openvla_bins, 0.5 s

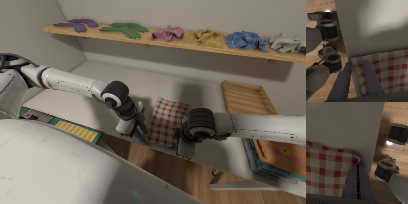R 113 204 469, -4 59 81, -30 77 -57, 3. L -42 157 473, 26 70 67, 30 -72 63, 28. Base. Head 24 49. Camera 1285, 0 -65 -76

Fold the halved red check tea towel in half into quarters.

129 126 127 136 98 152 9 131 136 131 145 108 143 56 128 128 128 128 128
